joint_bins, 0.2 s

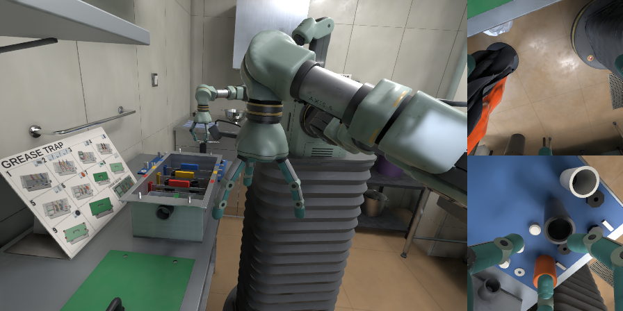R joints 101 80 -102 111 -122 106 -3, 389 -456 160, 0 0 -100, -100 0 0, 51, tips 0 -33 146, 29 17 146, -29 17 146. L joints 122 87 -96 131 -124 138 -96, 284 408 277, 0 0 -100, 0 -100 0, 142, tips 0 82 147, 71 -41 147, -71 -41 147. Torso joints 431. Base. Camera 382 790 492, -13 -94 -32, -99 11 7

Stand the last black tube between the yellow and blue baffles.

124 130 127 125 128 123 125 91 128 128 128 128 128 128 128 128 128 128 128 128 128 128 128 128 255 128 128 128 128 128 128 128 128 128 128 128 128 128
